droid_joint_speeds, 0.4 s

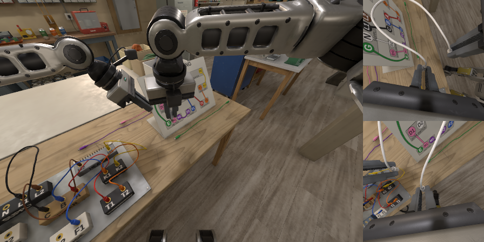R joints 108 12 -93 100 98 -84 71, 400 32 1051, 17 5 -98, 30 -96 0, 10. L joints 100 56 -95 111 109 -58 -21, 445 113 1043, 16 -56 -81, -96 -29 1, 10. Torso joints 420. Base. Head 0 45. Camera 121 0 1296, 71 0 -71, 0 -100 0

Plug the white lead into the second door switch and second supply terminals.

[0.18, -0.49, -0.05, 0.02, -0.11, -0.04, 1.22, 1.00, -0.19, 0.10, 0.10, -0.15, 0.27, 0.10, -0.53, 1.00, -0.001, 0.000, 0.000, 0.000, 0.00, 0.00]
